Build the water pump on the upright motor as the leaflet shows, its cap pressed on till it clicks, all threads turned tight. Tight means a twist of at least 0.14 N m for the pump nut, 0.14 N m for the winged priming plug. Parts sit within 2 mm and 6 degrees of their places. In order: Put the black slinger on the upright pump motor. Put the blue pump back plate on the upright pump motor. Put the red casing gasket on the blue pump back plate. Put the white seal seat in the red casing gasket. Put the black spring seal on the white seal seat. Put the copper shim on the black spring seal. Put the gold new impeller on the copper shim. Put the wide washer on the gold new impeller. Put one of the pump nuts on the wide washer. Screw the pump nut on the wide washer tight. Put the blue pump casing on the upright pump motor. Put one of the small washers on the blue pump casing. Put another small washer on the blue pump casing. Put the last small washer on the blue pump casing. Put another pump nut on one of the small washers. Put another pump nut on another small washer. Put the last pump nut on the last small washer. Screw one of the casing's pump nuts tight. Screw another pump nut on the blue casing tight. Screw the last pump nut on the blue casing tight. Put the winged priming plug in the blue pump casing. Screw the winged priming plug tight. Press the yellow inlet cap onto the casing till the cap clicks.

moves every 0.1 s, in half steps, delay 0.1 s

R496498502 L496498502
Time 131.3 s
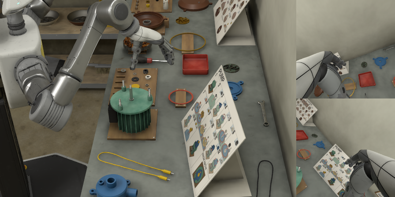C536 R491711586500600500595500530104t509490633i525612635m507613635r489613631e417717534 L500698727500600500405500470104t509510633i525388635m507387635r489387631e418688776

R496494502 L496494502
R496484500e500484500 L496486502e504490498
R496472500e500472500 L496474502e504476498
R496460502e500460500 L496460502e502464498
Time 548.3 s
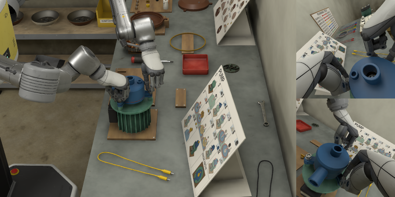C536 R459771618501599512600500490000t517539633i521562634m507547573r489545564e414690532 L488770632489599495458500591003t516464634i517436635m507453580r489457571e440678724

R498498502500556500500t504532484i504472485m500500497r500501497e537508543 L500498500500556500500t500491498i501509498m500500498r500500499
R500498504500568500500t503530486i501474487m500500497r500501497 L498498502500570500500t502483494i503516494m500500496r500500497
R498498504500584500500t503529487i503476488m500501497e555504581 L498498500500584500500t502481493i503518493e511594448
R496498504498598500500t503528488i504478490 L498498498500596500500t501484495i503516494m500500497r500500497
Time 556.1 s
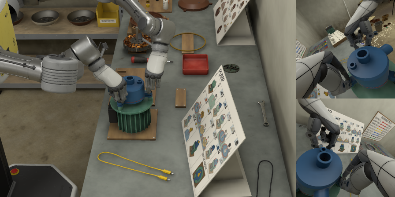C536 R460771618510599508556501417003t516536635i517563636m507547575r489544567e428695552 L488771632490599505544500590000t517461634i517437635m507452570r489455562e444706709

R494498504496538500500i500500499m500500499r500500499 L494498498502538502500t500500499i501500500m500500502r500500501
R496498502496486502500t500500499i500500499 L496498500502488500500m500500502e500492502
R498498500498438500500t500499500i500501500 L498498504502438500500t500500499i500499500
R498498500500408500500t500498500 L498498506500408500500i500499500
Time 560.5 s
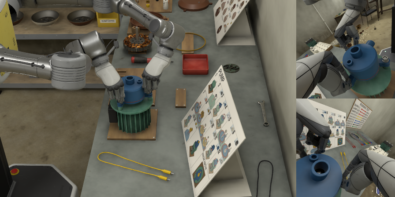C536 R459771618511599506542501409001t517538633i517563635m507548569r489546560e430697556 L488771632490599506558500582001t516462634i517437635m507452568r489453560e444707701

R500498500500430500500 L498498504502430500500t500501500
R500498500500406500500i500500499e459484423 L498496508500404500500i500499500e500464620
R498498498500398500500 L496498506498398498500e490442610
R498498498502408498500 L496498506498408498500
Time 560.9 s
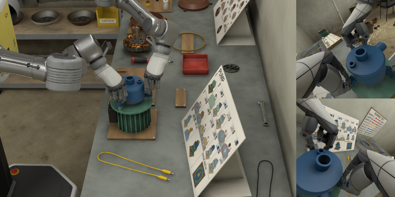C536 R460771619505599510585500448004t516536634i517565635m507548570r489545561e423693543 L488771633488599502502498600004t516464634i517435635m507452568r489453560e443698722

R498498496502424498500 L496496504496424498500t500499500e488416530
R500498498502434498500 L496498502496434498500i500502499
R500498500502448500500 L496498502496448498500
R498498500502472500500t500501499 L494498502498474500500
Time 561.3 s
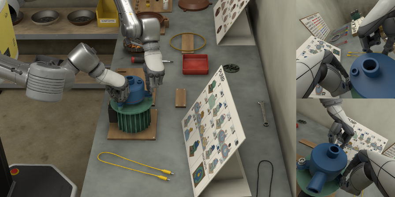C536 R460771618501599511600500490004t516536634i517564635m507548570r489545561e414692532 L488771633489599496458499591004t516464634i517436635m507452568r489453560e440678723

hold
R498498502
Rt500499501i500501500m499500510r500499510
Rt500504500i500496499m499499508r500499508 Lt500499499
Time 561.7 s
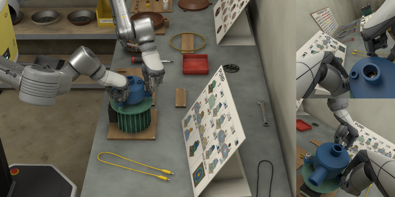C536 R460771618500599512600500498004t516536633i517565635m507547570r489545562e413692530 L488771633489599495452500588004t516464634i517436634m507452568r489453560e440676722

Rt501511497i502489496m500500503r500500503 Lt500499500i499496501m500501512r500504511
Rt502523491i504478491m500500497r500500497 Lt500497499i500501500
R498498502500506500500t503532485i506469484r500500497e506496508 L498498502500504498500t501483495i502515495m500500507r500502507
R498498502500526500500t503531486i505470485m500500497r500500497e518500522 L498498500500526498500t503471488i505529487m500499498r500499498
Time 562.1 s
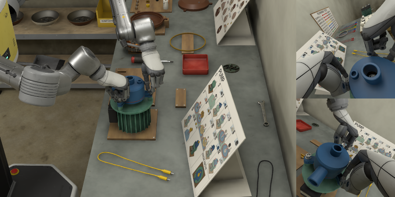C536 R460771618500599512600500496000t517539633i518563634m507547575r489544566e413692531 L488771633490599495453500588001t517462633i517437634m507453579r489457570e440677723

R498498504500548500500t503530486m500500497r500501497 L498498500500548500500t504467485i506529485m500500496r500500497
R498498504500562500500t503528487i505472486m500500497 L498498500500562502500t504470487i505525488m500500497r500500497
R496498504500576500500t503527488i504475488m500500497r500501497e551508567 L498496500500576502500t503473488i503524489m500500497r500500497e512598470
R496498504498590500500t503524490i504479491m500500497 L498496498500590502500t502475490i504521491m500500497
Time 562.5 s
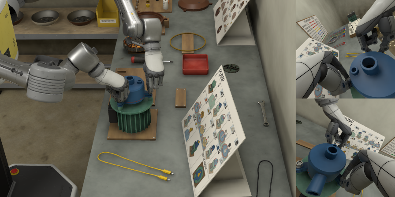C536 R460771618505599512592501462000t517539633i518561634m507547571r489545563e420694540 L488771633489599499486499599000t517461633i517438634m507453575r489456567e443696724

R496498504498598500500t502522491i503481492m500501497r500501498e555516591 L498498498498600502500t502478492i503519492m500500497r500499497
R496498504498600500500t502519493i503484493 L496498498500602502500t501482494i501516494m500500497
R496498504498572502500t501509497i502492497m500500501 L494498498500574502500t501492497i501508497m500500499r500500499
Rt500499500i500499500r500499501 L494498498t500501500i501501500m500500502r500501502
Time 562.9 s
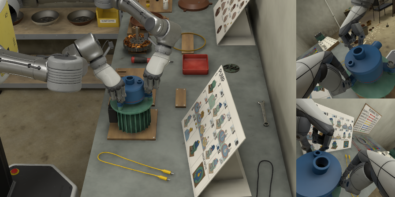C536 R459771619511599507547501412000t517539633i517562634m507548568r489546561e429698555 L488771632490599506552500585000t517461634i517437635m507452571r489455563e444707703

R498498502498476500500i500500499e496490490 L496498500502476500500i501500500e502492526
R500498500498430500500t500499500i499500500 L498498504502430498500t500500499i501499500
R500498500498404500500i500500499 L498496508500404498500t500500499e500462620
R500498500500398500500t499498501i499504502m500499506r500499505e447486413 L496498506498398500500t500499500e492440606
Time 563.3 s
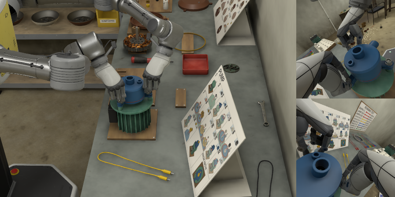C536 R460771619508599508568501427003t516536633i517564634m507547570r489545562e425695547 L488771632489599505529499596003t516463633i519435635m507452573r489456565e444702717

R498498498502408498500r500499506 L496496504498408500500t500499500
R498498496502424498500t500501500i500502501m500500509r500499508 L496496502498424498500
R500498498502434498500t500499500e455492445 L498498502496434498500e486402494
R500498500502448500500t500503500i500496500 L496498502496450498500t501491498i499508498m499501506r500500505
